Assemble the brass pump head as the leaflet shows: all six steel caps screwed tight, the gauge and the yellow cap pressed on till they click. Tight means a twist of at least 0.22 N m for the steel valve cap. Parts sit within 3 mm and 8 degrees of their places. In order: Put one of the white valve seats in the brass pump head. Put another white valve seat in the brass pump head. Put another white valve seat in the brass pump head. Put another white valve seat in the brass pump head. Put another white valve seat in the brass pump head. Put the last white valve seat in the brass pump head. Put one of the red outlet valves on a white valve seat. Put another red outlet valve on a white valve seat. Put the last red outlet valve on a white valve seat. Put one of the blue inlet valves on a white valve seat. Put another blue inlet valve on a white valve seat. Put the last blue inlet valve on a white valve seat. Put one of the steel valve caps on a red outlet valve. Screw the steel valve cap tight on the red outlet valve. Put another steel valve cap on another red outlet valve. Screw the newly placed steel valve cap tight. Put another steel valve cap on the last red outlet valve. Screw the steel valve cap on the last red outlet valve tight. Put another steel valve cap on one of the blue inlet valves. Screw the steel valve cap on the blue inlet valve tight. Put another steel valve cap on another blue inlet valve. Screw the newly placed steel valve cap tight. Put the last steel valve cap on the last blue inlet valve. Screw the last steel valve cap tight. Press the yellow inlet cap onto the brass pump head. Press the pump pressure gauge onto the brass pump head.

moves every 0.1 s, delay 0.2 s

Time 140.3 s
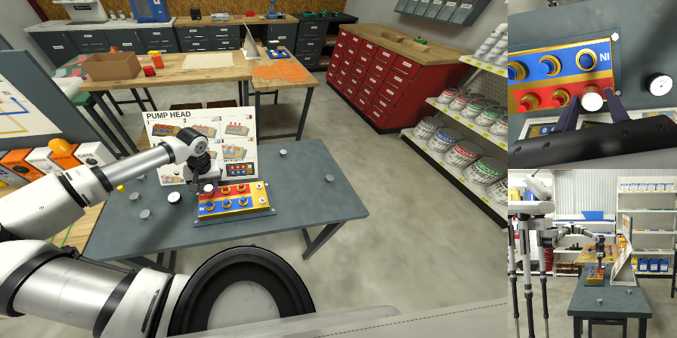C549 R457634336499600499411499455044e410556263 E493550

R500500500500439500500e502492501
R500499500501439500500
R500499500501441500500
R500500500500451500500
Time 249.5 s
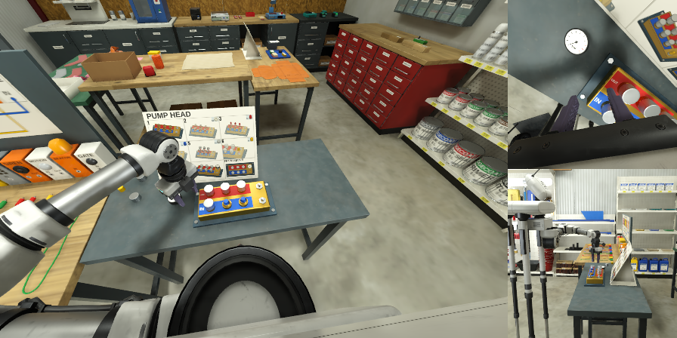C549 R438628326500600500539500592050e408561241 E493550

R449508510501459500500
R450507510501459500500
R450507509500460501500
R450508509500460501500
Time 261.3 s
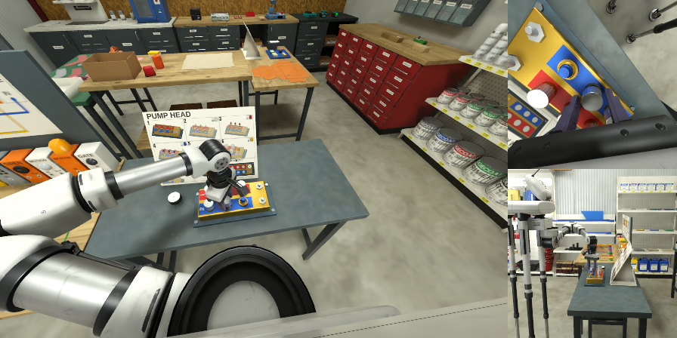C549 R475634324500600500486500401044e410554264 E493550

R500500500500480500500
hold
R500500500
hold
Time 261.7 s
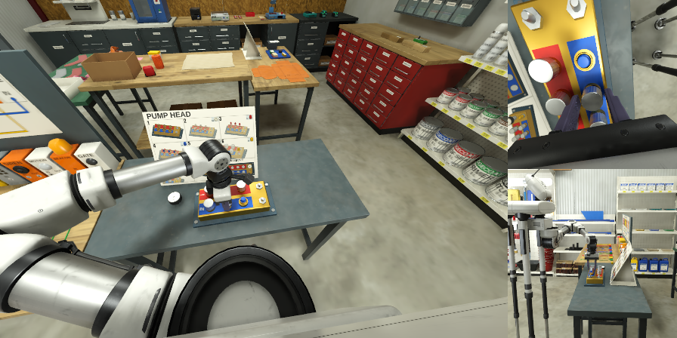C549 R475633324500600500520500402044e410553264 E493550

hold
hold
hold
R500500500500512500500
R500500500500527500500
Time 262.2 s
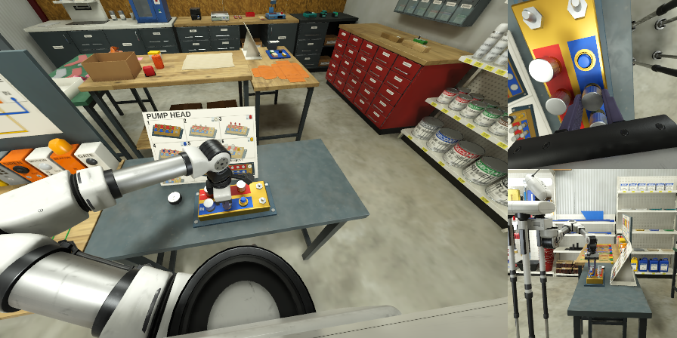C549 R475633324500600500519500402033e410553264 E493550

R500500500500543500500
R500501500500554501500
R500501500500559501500
R500501500500561501500e498512501
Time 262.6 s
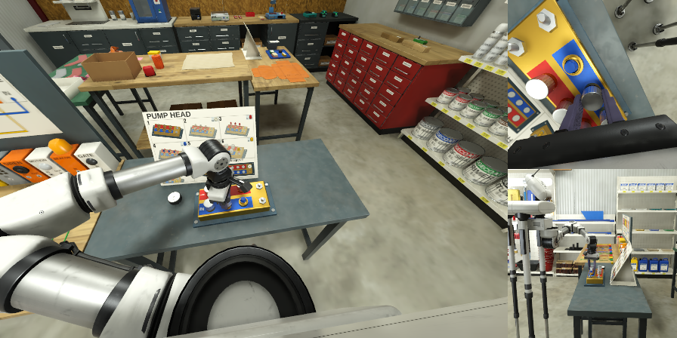C549 R475633324500600500463500407033e410555264 E493550

R500501499500561500500
R500501499500561500500
R500501499500561501500
R500501499500561501500
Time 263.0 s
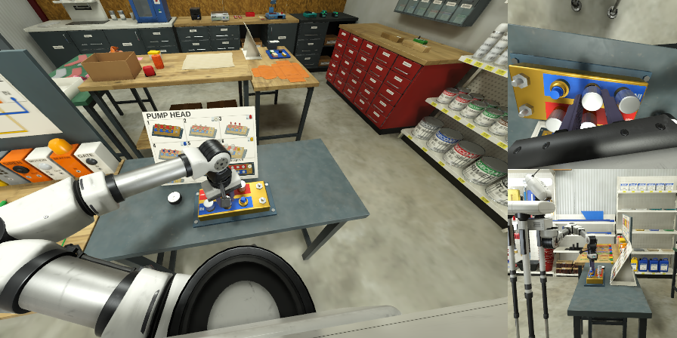C549 R475633324500600500404500471033e409559263 E493550

R500501499499561501500
R500501499499561501500
R499501499500561501500
R499501499500561500500e499509499
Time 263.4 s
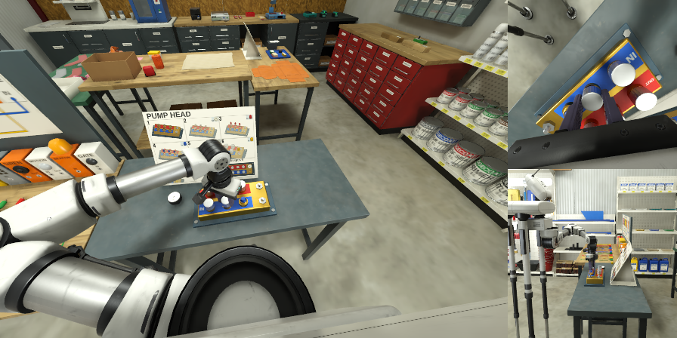C549 R475633324500600500417500556033e409561264 E493550

R499501499500561501500
R499501500500561501500
R499501500500561501500
R499501500501561501500
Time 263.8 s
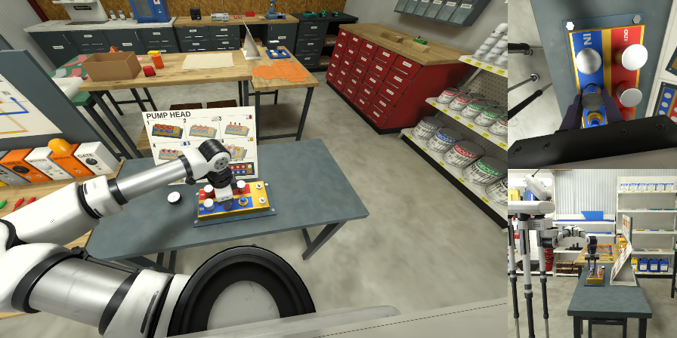C549 R475633324500600500492500600033e408564264 E493550

R499501500501561501500
R499501500500561501500e498506499
R499501500500561500500
R499501500500561500500
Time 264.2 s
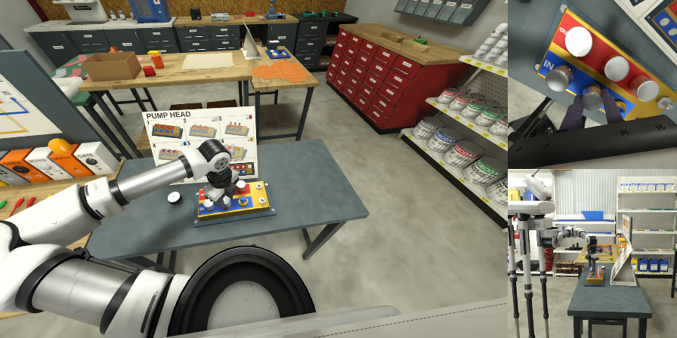C549 R475634324500600500573500569033e408566264 E493550

R499501500500561501500
R499501500500559501512
R499501500501549501500
R499501500501533501500
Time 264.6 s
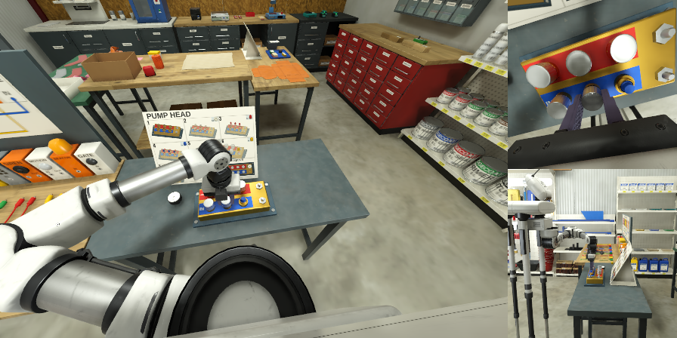C549 R475634324500600499599500487033e408568264 E493550

R500501500500507501500
R500500500500481500500e501502502
R500500500500459500500
R500500500500446500500
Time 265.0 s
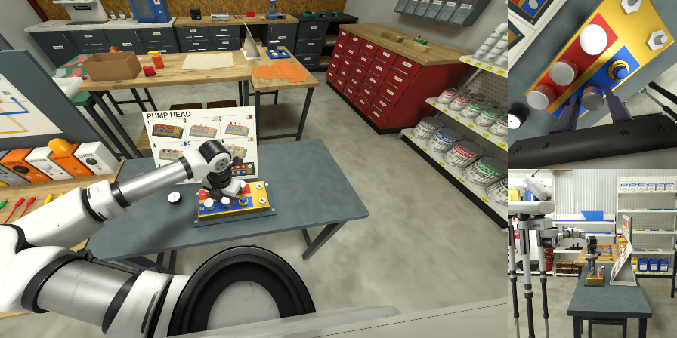C549 R475634324500600500596500472045e408568264 E493550

R500500500500440500500
R500500500500439499500
R500500500500439499500
R500499500500439500500
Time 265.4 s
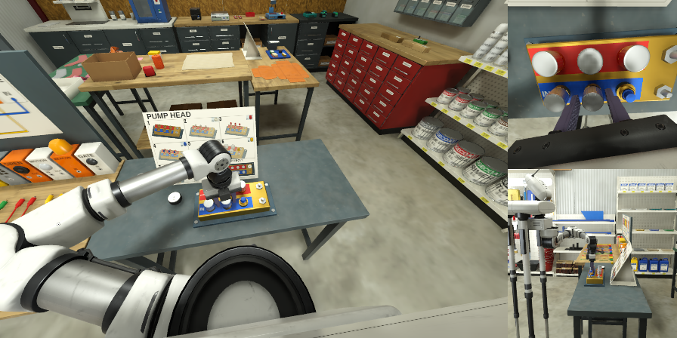C549 R475634324500600500585500553045e408567264 E493550

R500499500500439500500e501498501
R500500500500439500500
R500501500500439500500
R500500500500439500500
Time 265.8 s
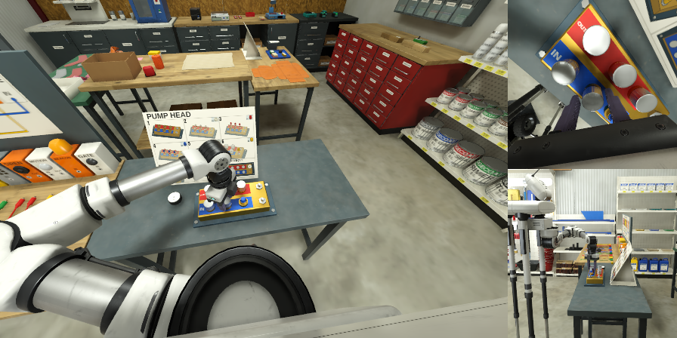C549 R474634324500600500512500599045e408565264 E493550

R500500500501439499500
R500500500501439500500
R500500500500439500500
R500500500500439499500
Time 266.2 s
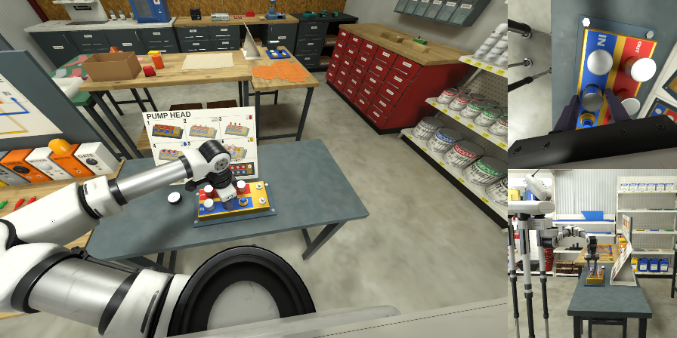C549 R474634324500600500430500571045e409563264 E493550

R500500500500439499500e501497499
R500500500500439500500
R500500500500439500500
R500500500500439500500
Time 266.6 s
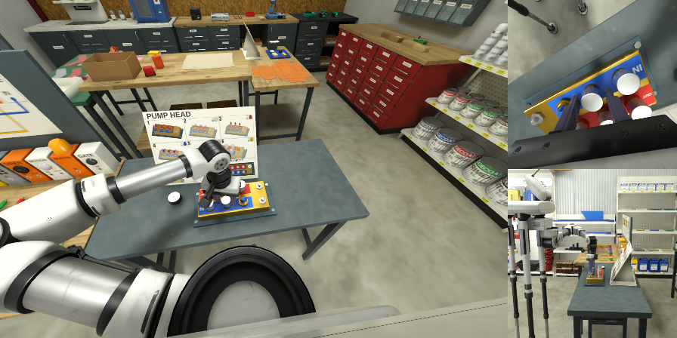C549 R475634324500600500401500490045e409560264 E493550

R500500500500439500500e500495500
R500500500500439500500
R500500500500439499500
R500500500501441499500
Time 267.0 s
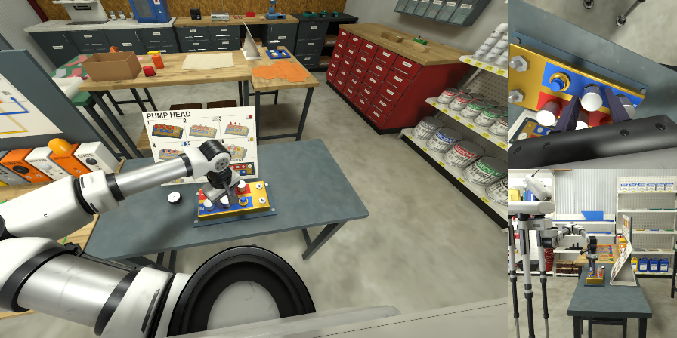C549 R474634324500600500446500416045e410557264 E493550

R500500500500451500500
R500500500500464500478
R501500500500480500500
hold
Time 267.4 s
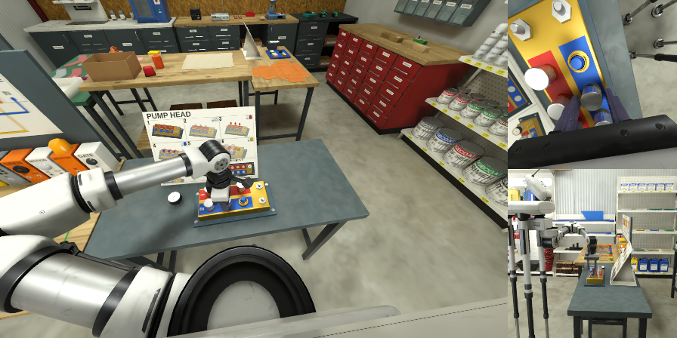C549 R474634324500600500515500401045e410554264 E493550

R500500500
hold
hold
hold
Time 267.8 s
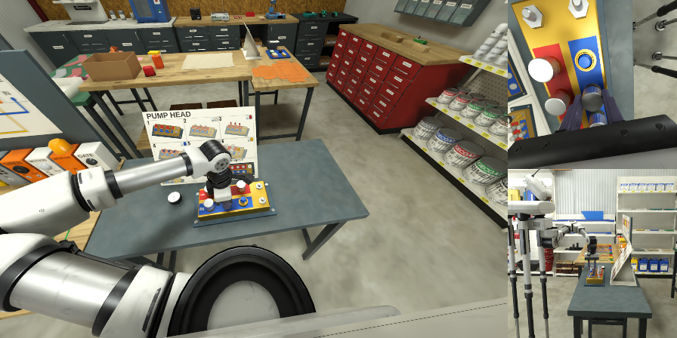C549 R475634324500600500521500402033e410554264 E493550

hold
R500500500500512500500
R500500500500527500500
R500500500500543500500e498508499
R500500500500554500500
R500500500500559501500
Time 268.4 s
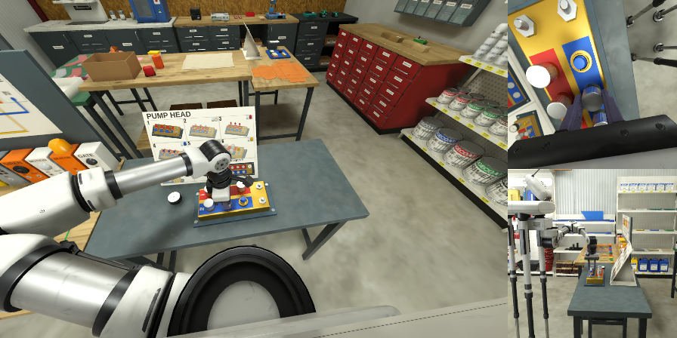C549 R475634324500600500494500400033e410555264 E493550

R500500500500561501500
R500500500500561501500e498510501
R500500500500561501500
R499500500500561501500
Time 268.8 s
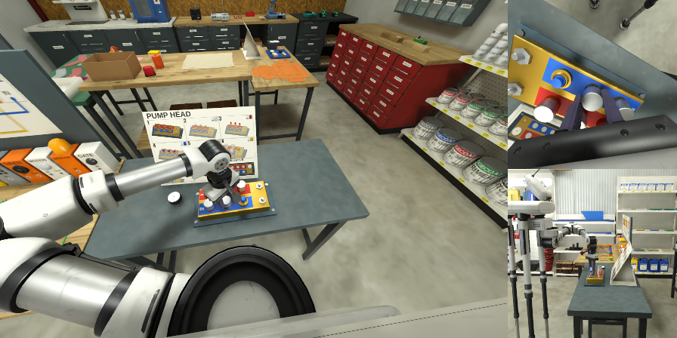C549 R475634324500600500420500440033e409559264 E493550

R499500500500562501500
R500500500501562501500
R500500500501561501500
R500500500501561501500
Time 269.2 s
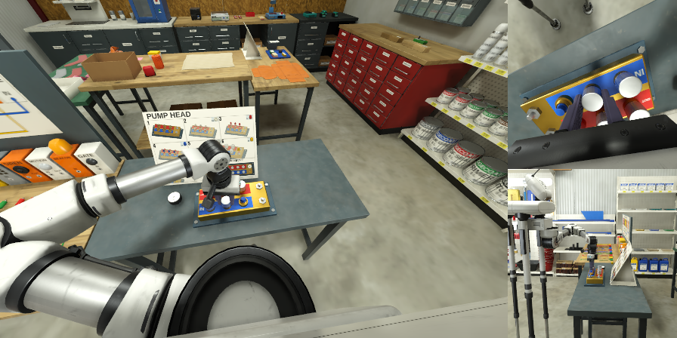C549 R475634324501600499403501525032e409562264 E493550

R499500500501561501500
R499500500501561501500e498507498
R499500500501561501500
R500500500501561501500
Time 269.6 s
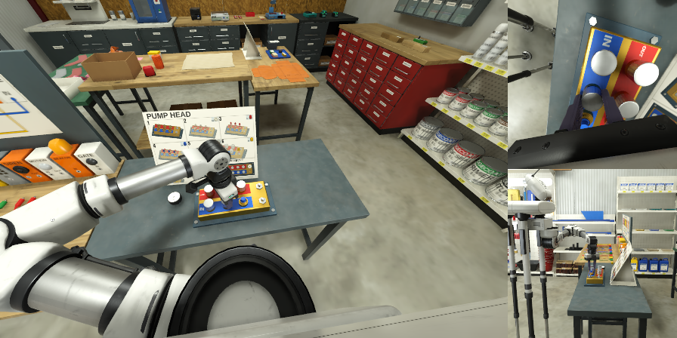C549 R475634324501600499459501591032e408564264 E493550

R500500500501561501500
R500500500501561500500
R499500500501561500500
R499500500501561500500
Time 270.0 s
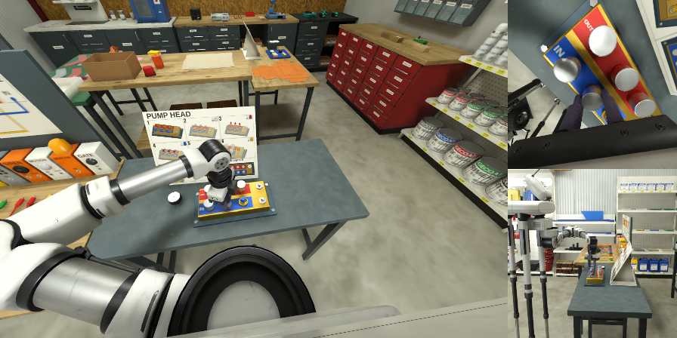C549 R475634324500600499545501589033e408566264 E493550

R500500500501561500500
R500500500501561500500e498507497
R500500500501559500512
R499500500501549500500
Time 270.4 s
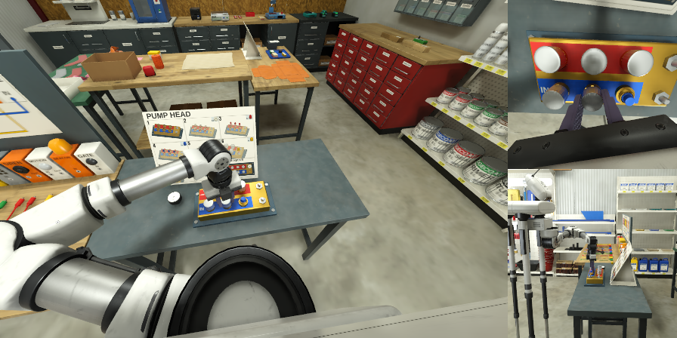C549 R475634324500600499598501520032e408567264 E493550

R499500500501534500500
R500500499500507500500
R501500500500481499500
R500500500500459499500
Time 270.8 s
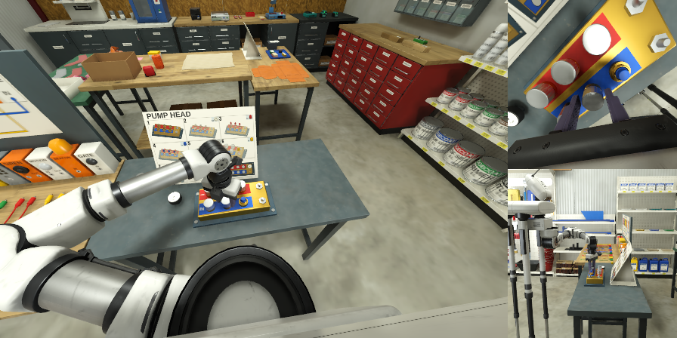C549 R474634324500600500592500460044e408568264 E493550

R500500500500446500500e499499499
R500500500500440500500
R500500500500439500500
R500500500500439500500
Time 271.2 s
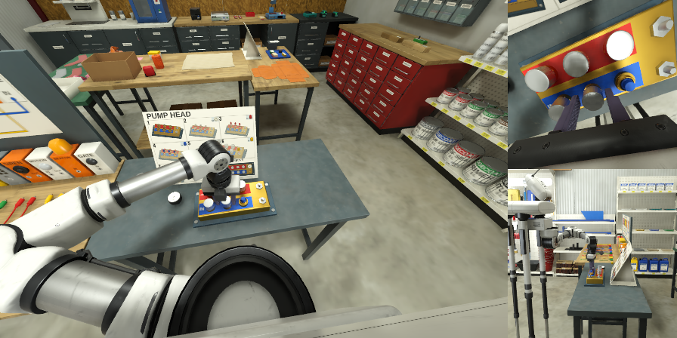C549 R475634324500600500598500522044e408568264 E493550

R500500500500439500500
R500500500500439499500
R500500500501439499500e501499499
R500500500500439500500
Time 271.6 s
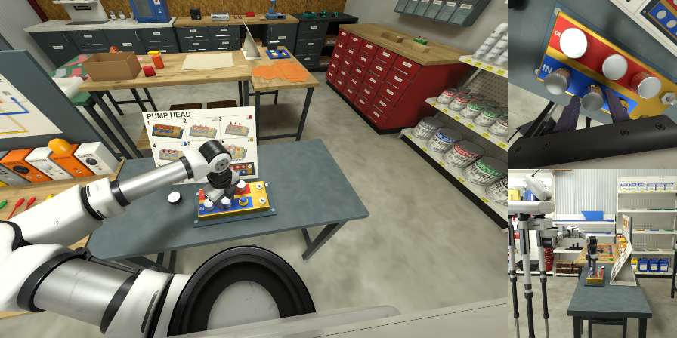C549 R474634324500600500544501590044e408565264 E493550

R500500500500439500500
R500500500500439500500
R500500500500439500500
R500500500500439499500e500496498
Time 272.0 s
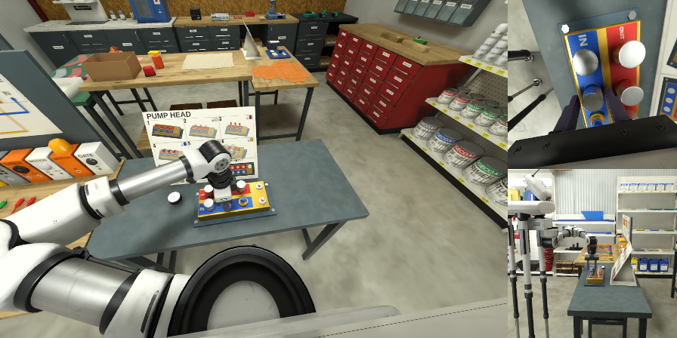C549 R475634324500600500457500590044e408563264 E493550

R500500500501439499500
R500500500500439500500
R500500500500439500500e501496501
R500500500500439500500
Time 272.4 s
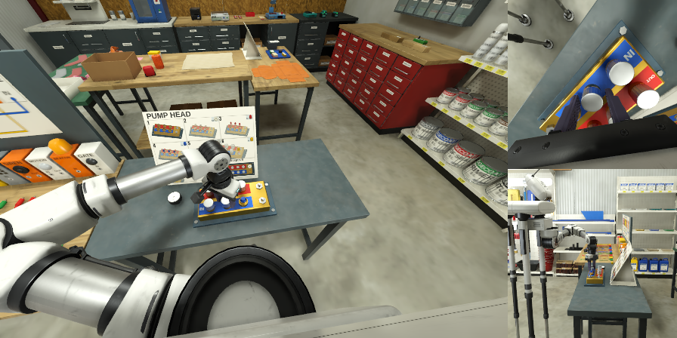C549 R475634324500600500403500523044e409561264 E493550

R500500500500441499500
R500500500500452500500
R500500500500465500478
R500500500500481500500
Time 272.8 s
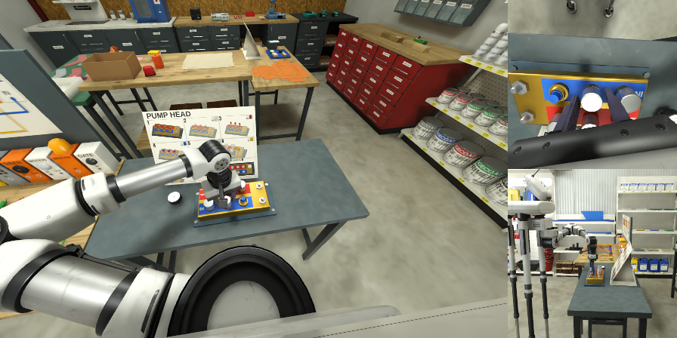C549 R474634324500600500420500441044e409558264 E493550

R500500500500493500500
hold
hold
R500500500500500500500
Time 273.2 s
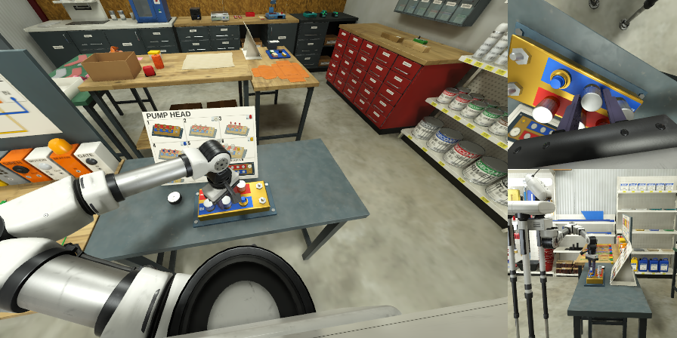C549 R475634324500600500436500423033e409558264 E493550

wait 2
R500500500500511500500
R500500500500524500500
R500500500500538500500
R500500500500548500500e498508499
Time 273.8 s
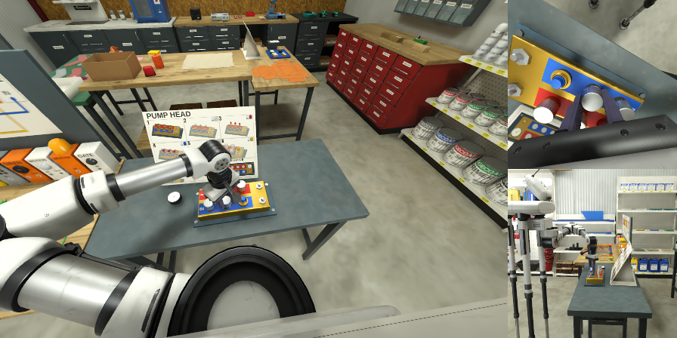C549 R475634324500600500428500430033e409558264 E493550

R500500500500553501500
R500500499500554501500
R500500499500554500500
R500500499500554500500
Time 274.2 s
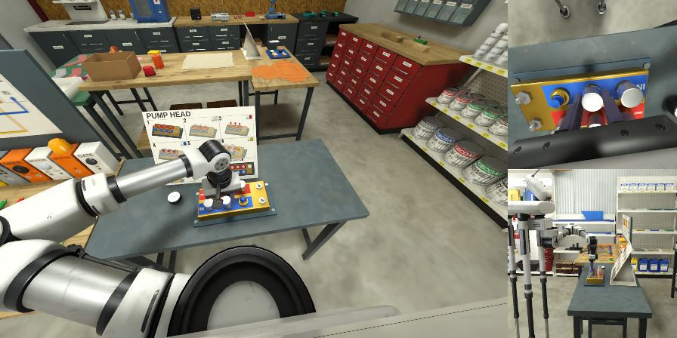C549 R475634324500600500400500493033e409561264 E493550

R500500500500554500500
R500500500500554501500
R499500500500554501500e498507499
R499500499500554501500
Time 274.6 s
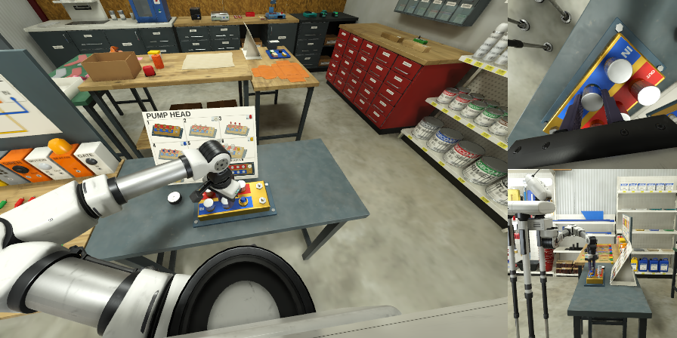C549 R475634324500600500425500566033e408563264 E493550

R499500499500554501500
R500500500500554501500
R500500500500554501500
R499500500501553501500
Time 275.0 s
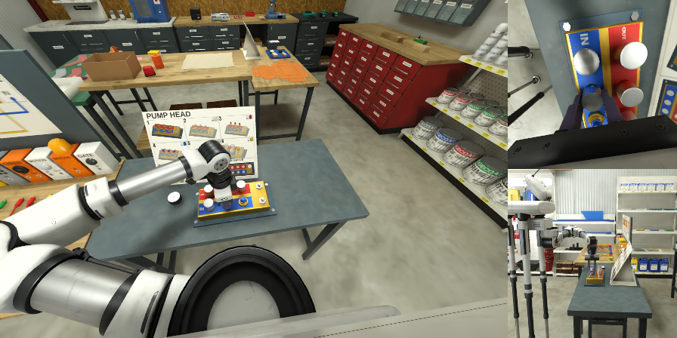C549 R475634324501600500494500600033e408565264 E493550

R499500500501543501500
R499500500501532501500
R500500500501521501500
R500500500501514501500
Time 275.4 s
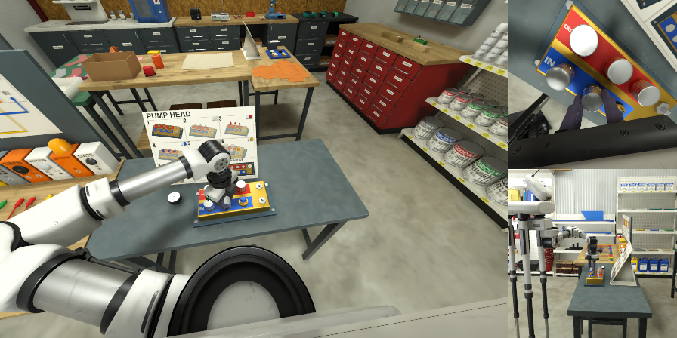C549 R475634324500600499559500581033e408566264 E493550

R499500500501511500500
R499500500501511500500
R499500500501511500500
R500500500500511500500
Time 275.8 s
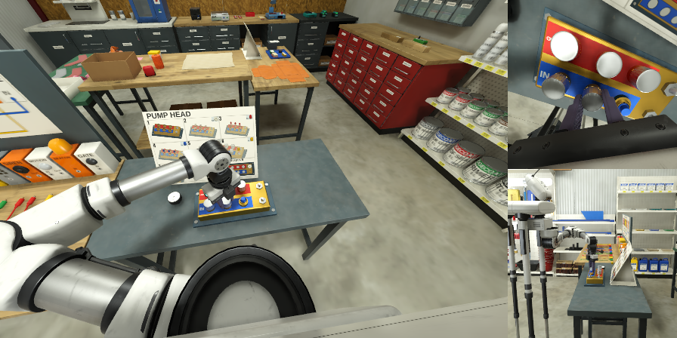C549 R475634324500600499575500566033e408566264 E493550

R500500500500510500500
R500500500500510500500
R499500500501508500500
R499500500501506500500
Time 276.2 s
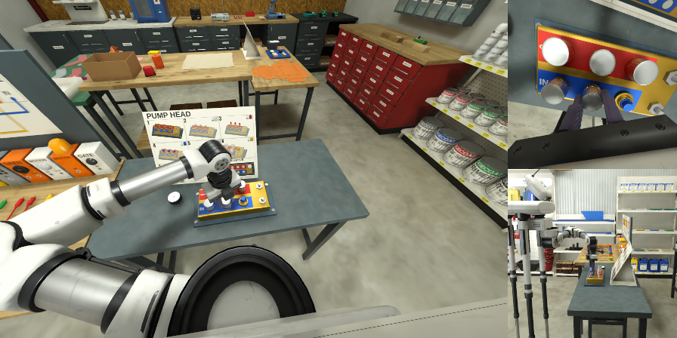C549 R475634324500600499584500555033e408566264 E493550

R499500500500505500500
R500500500500505500500e498504498
R500500499500504500500
R500500499500504500500
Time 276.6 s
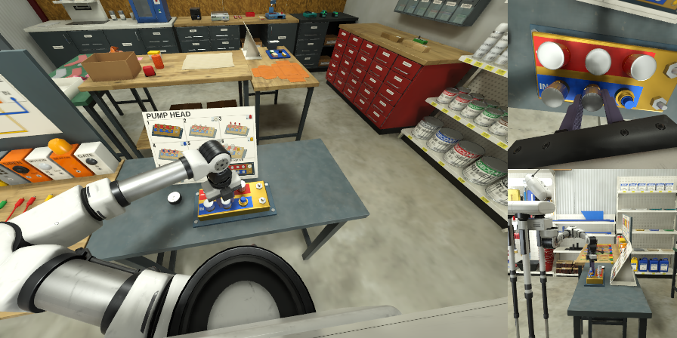C549 R475634324500600500588500548033e408567264 E493550

R499500499500505500500
R500500500500499500500
hold
hold
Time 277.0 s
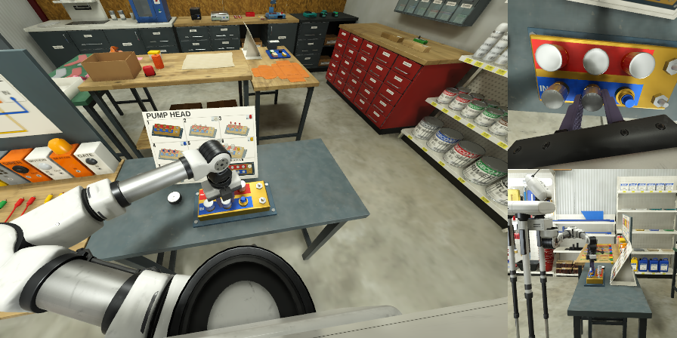C549 R475634324500600500590500545033e408567264 E493550

hold
hold
R500500500500499500514
hold
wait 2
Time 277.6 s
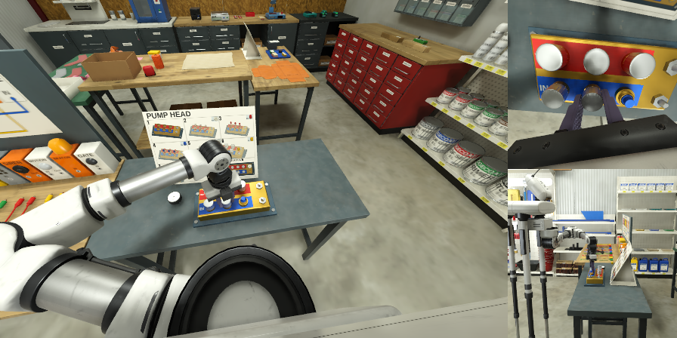C549 R475634324500600500589500546032e408567264 E493550

hold
hold
R500496500500500500504
R500487500
